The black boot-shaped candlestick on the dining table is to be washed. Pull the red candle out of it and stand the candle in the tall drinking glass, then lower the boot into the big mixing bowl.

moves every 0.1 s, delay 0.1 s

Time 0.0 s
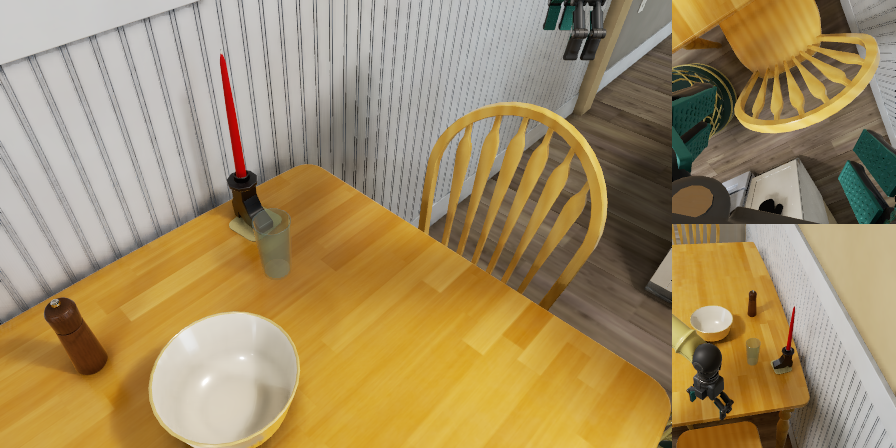C544 R603605478500600499500501600112e619501368

hold
R499500500
R496501501500499501500
R491502502501498502500
R484504504502497504500
R478506506502496506500
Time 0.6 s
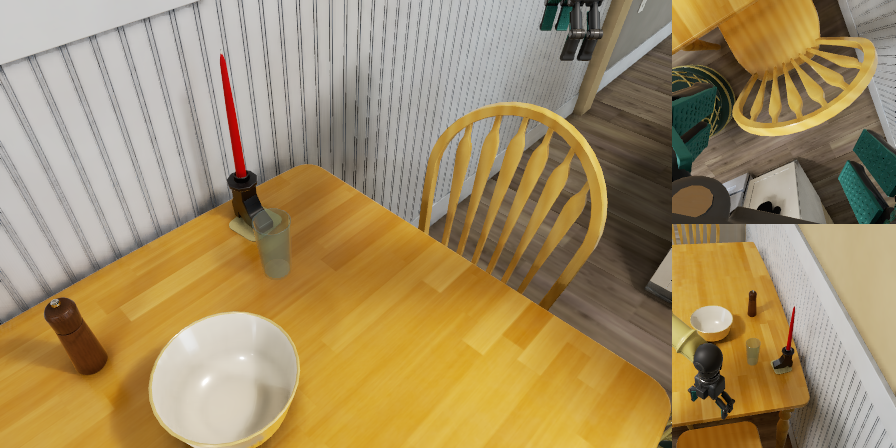C544 R601605479498600500498500600112e618501369

R471507508503494507500
R465507509504493509500
R459508509505493511500e496501509
R454508509505493512500e495502511
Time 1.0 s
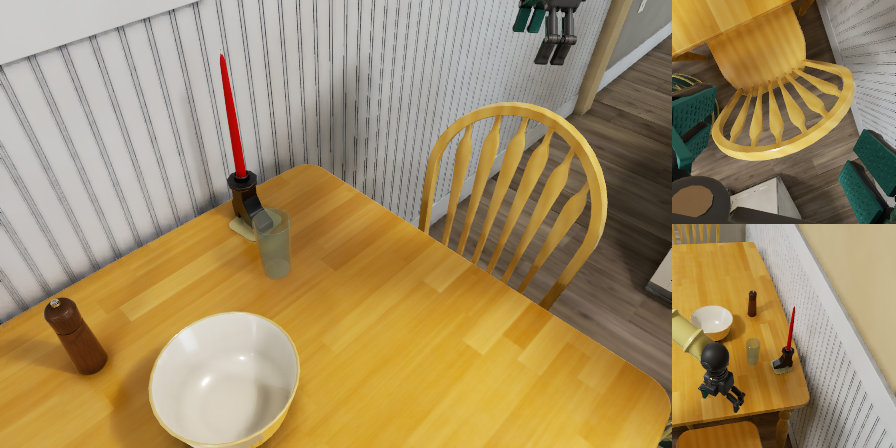C544 R585609483485599505488493599112e617502373

R449508509506492513500e496501513
R445507509507492514500
R442506509507493515500
R439505508508494516500
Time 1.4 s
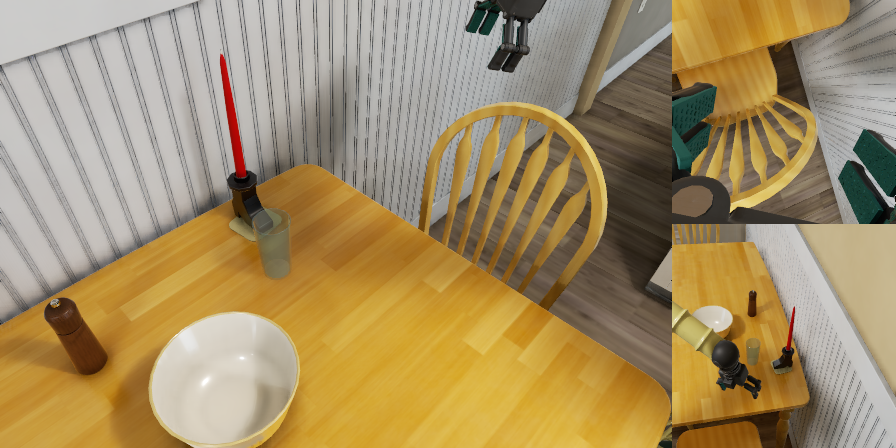C544 R564613487468594510480483597112e614503379

R438503508509495517500
R438502507508496517500e498500521
R439500506508498516500e498500523
R442499506508500515500e498501522
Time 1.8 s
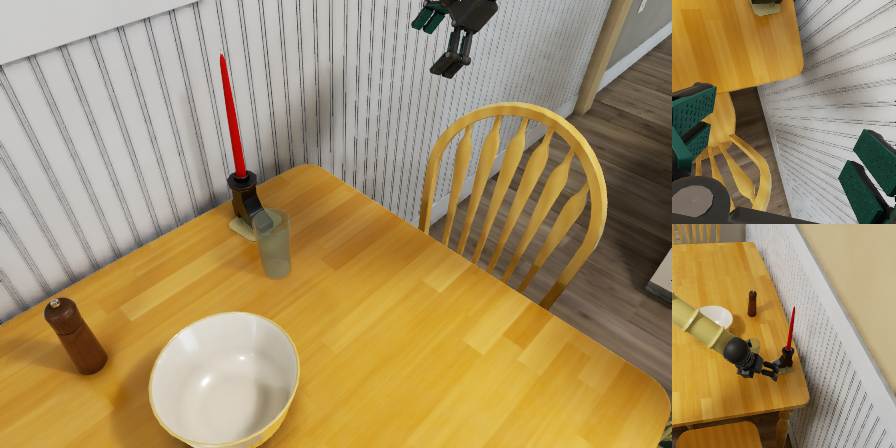C544 R537615490447583517479468592112e612504388

R443498505508501515500e497502523
R447498504507503514500e497503523
R451498503506506513500e497503523
R457499502504507511500e497504522
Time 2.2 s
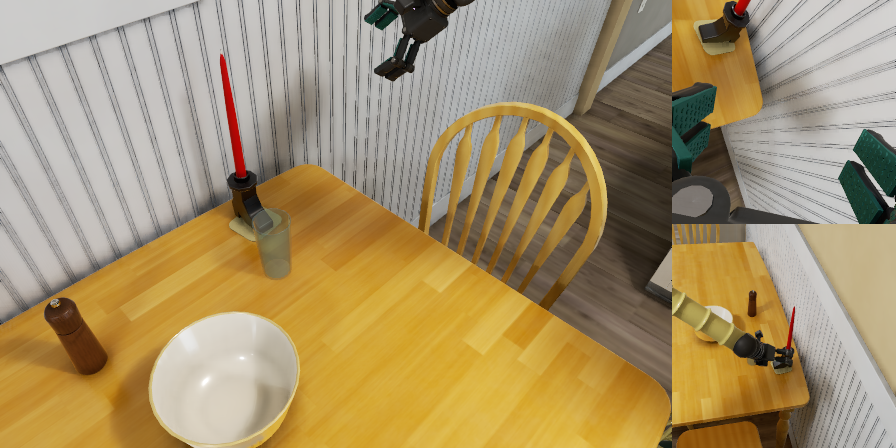C544 R510615493431567529492454588112e610506398

R461500501502508508500e496506521
R465502499500509506500e495507519
R469503497499509505500e495507518
R473505494497509503500e496507517
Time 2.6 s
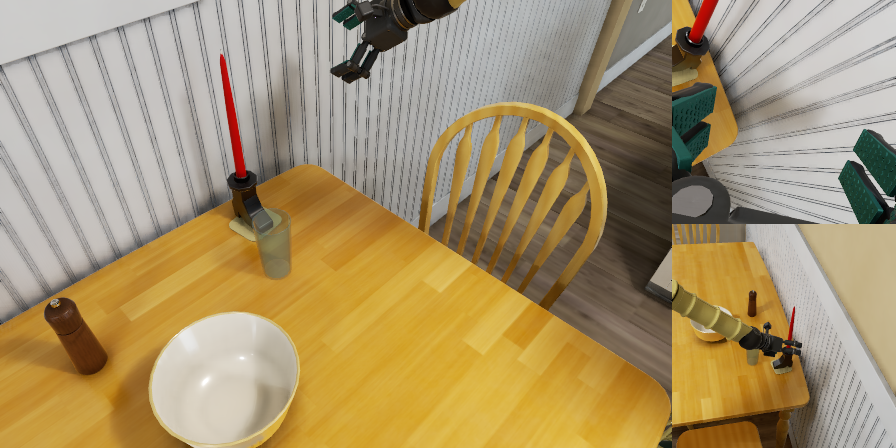C544 R496615493430561537506453588112e609508408

R477507491495509501500e497507518
R480509488493508499500
R482509484491506498500
R484508482490505497500e500505520
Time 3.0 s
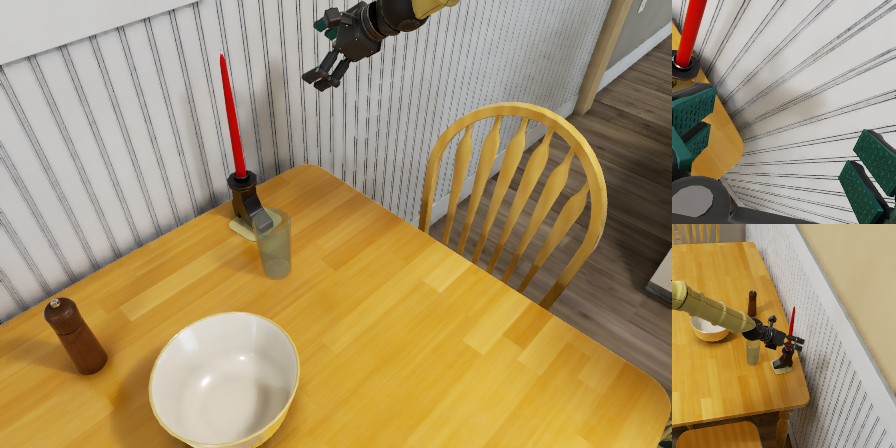C544 R487619489435564541518460590112e608511416

R486507480489504497500e500505519
R488507479489502497500e501505518
R488505477488501497500e501505518
R489503477488501497500e501504517
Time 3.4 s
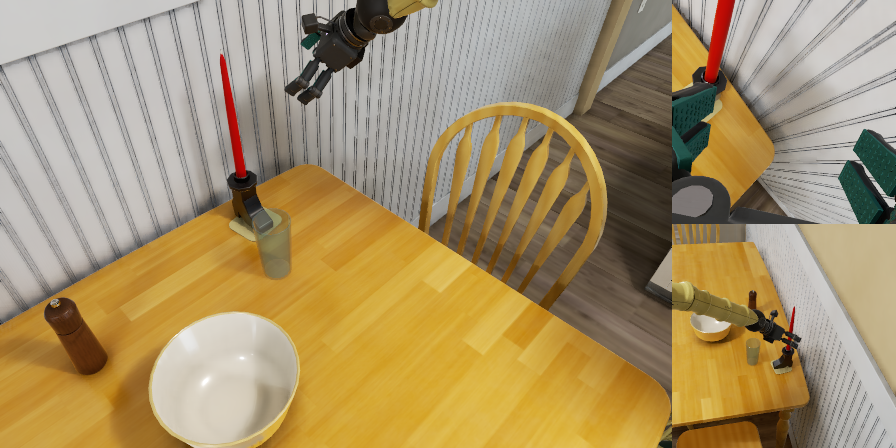C544 R480623479441574532522477595112e608513422

R490501477489500497500e501504515
R492501478490498498500e501504514
R492499480490498499500e502503512
R494498483491498499500e501503511
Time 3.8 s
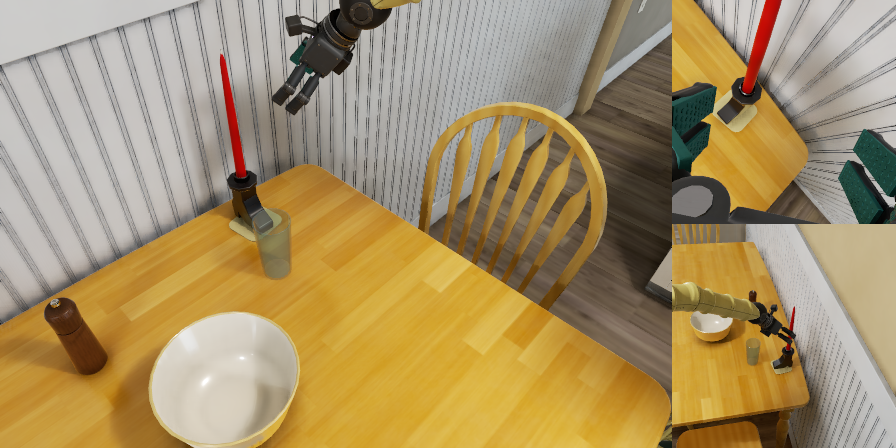C544 R476623471443579521520489597112e608515427

R495498485493498499500
R496498488495499499500
R497498491496499500500
R499498495
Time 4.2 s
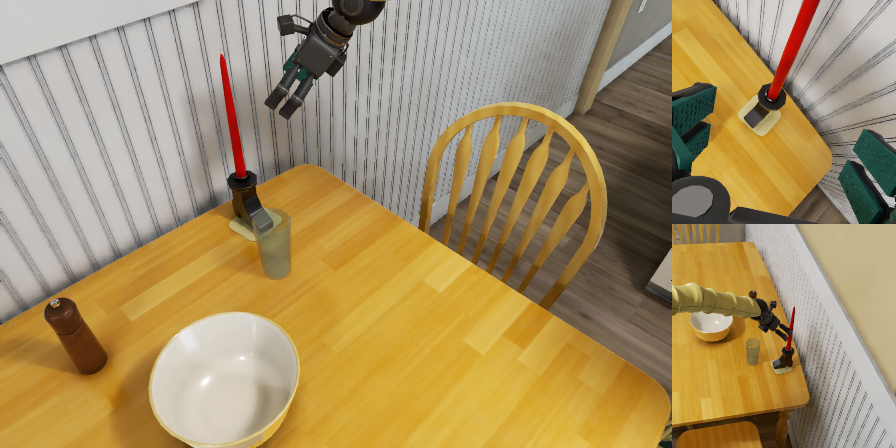C544 R474622465444582512519498598112e608516430

R500499499499499500500
hold
hold
R500499499
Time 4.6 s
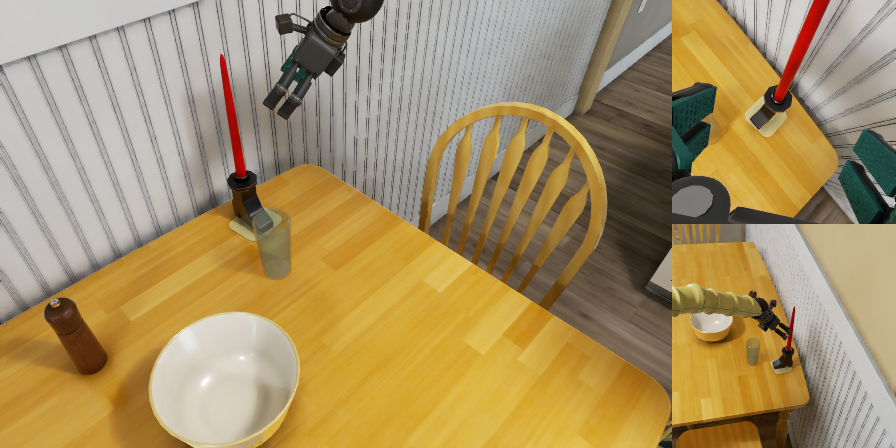C544 R473622464444582510518500598112e608516432

hold
hold
R501499499
hold
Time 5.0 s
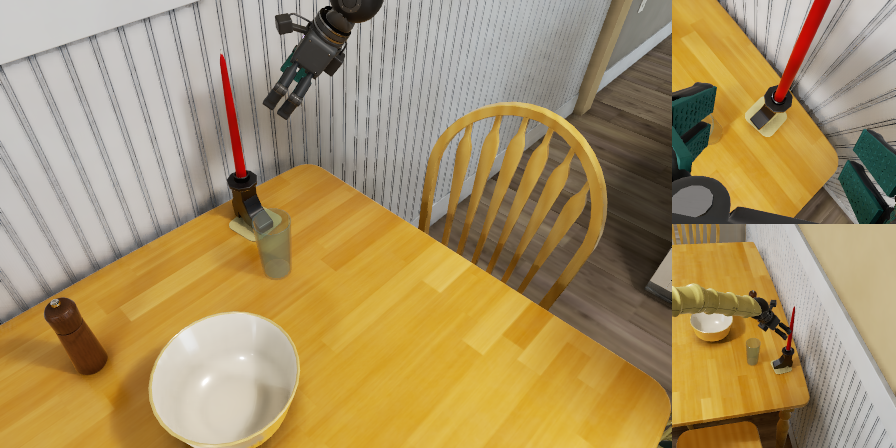C544 R473622464444582510517500598112e609516431

hold
R487500501500500500460
R473501503500500500460
R465504505500500500460
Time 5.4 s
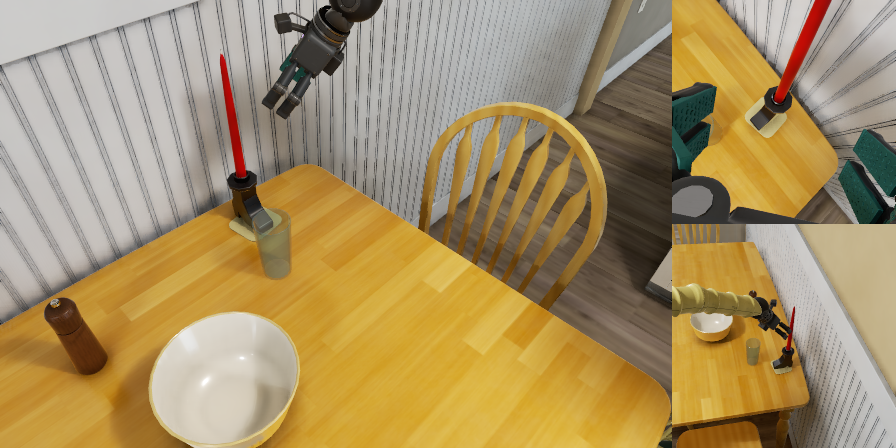C544 R470622465444582510517500598104e605521431

R464504506500500500468
R465502506
R466500504
R469501503
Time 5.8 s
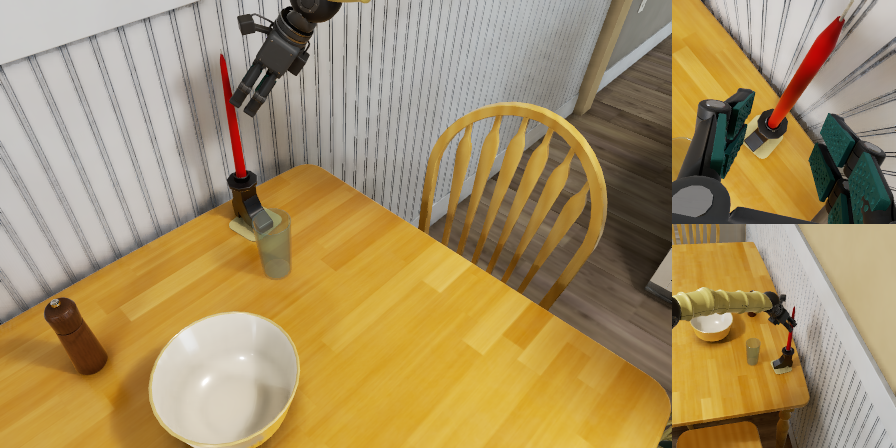C544 R454623467444582510518500598062e595537431

R474502503
R486501502
R496499501
hold
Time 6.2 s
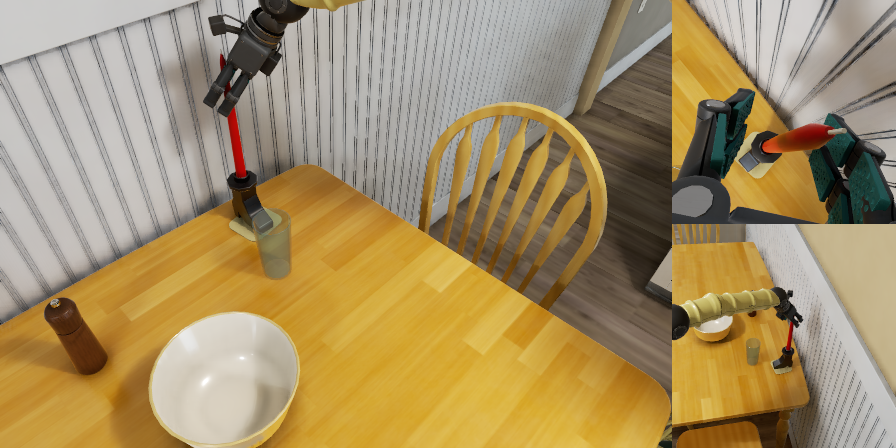C544 R445625469444582510518500598062e590546431

hold
hold
hold
hold
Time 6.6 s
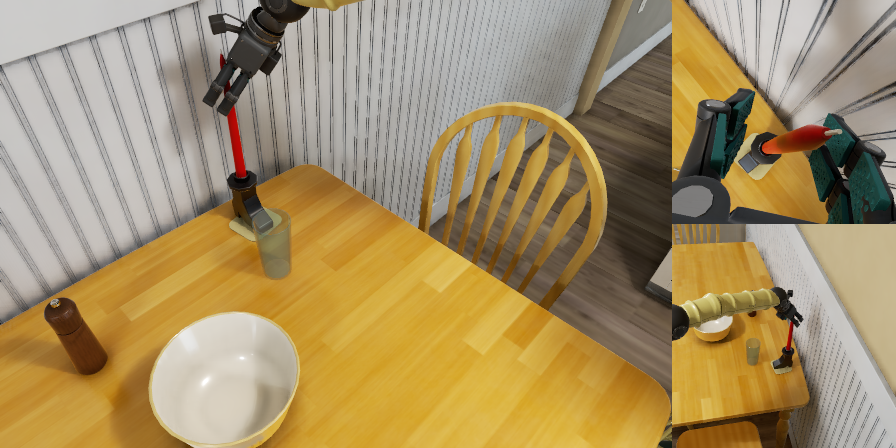C544 R445624469444582510518500598062e590546431

R500499499
R500500499
hold
hold
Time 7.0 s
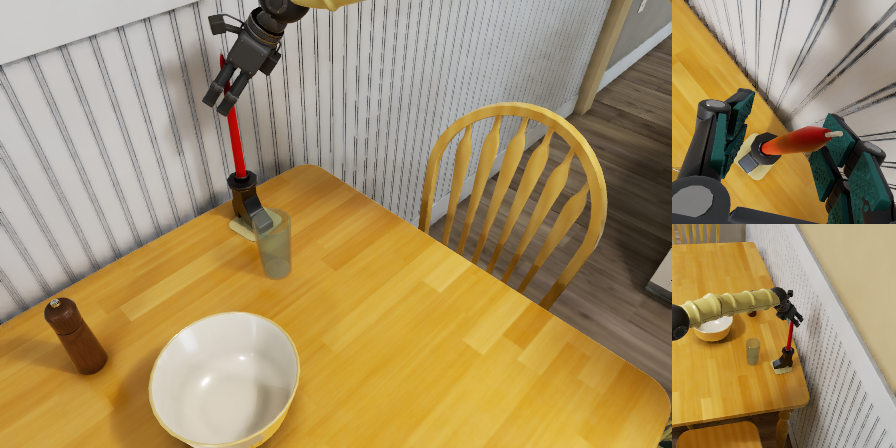C544 R445624469444582510518500598062e590546431

hold
R501499499500500500460
R500499499500500500460
R500499499500500500460
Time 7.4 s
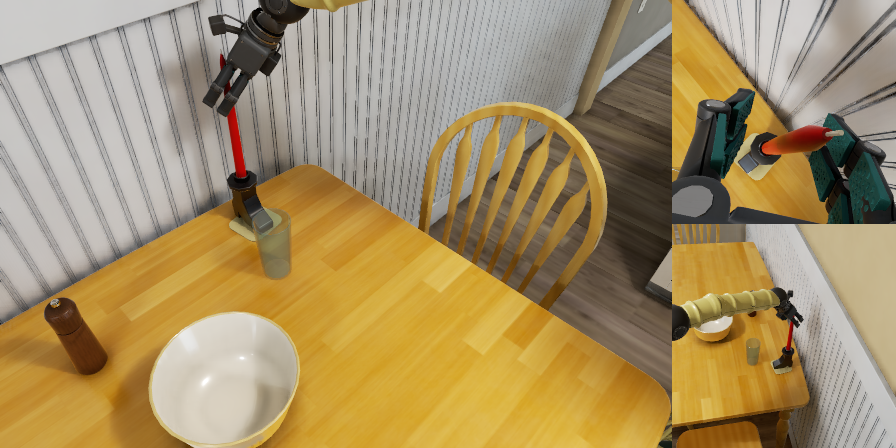C544 R445624469444582510518500598053e590546431

R500499500500500500465
hold
R501499499
hold
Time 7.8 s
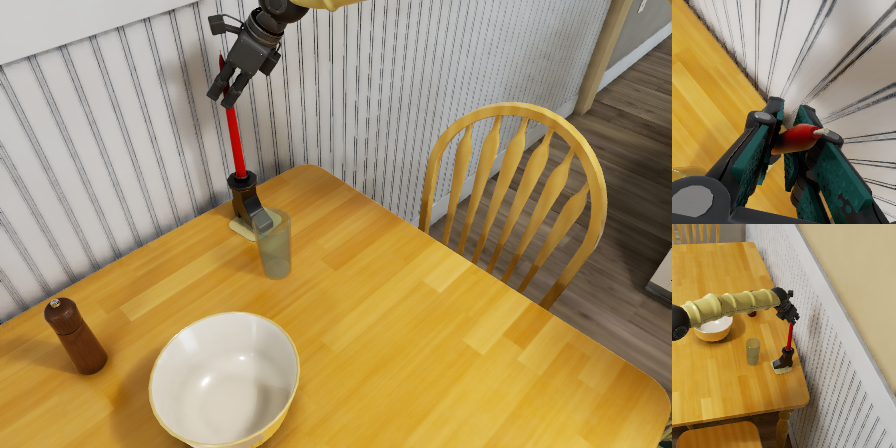C544 R445624469444582510518500598013e590546432

hold
hold
hold
hold
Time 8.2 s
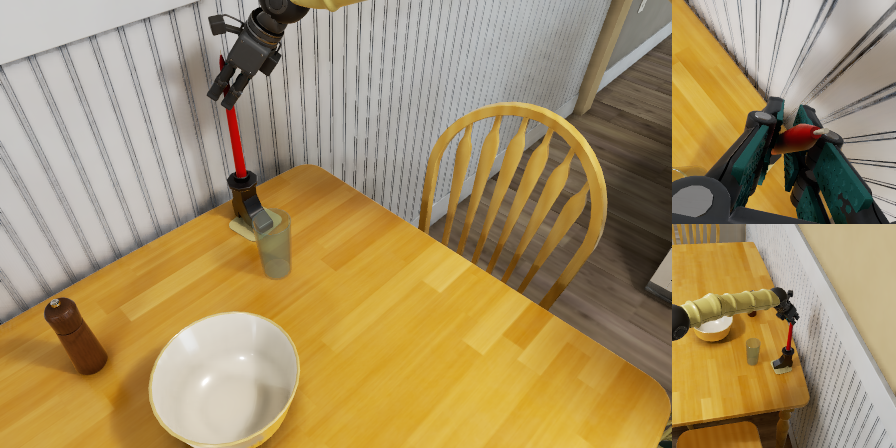C544 R445624469444582510518500598013e590546431

hold
R501498499
hold
hold
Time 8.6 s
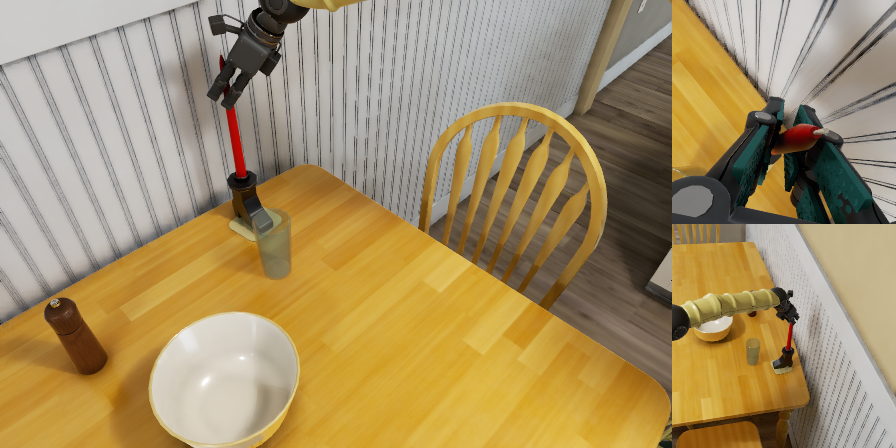C544 R445624469444582510518500598013e590546431

hold
R500487499
R501475499
R504464494500497500500
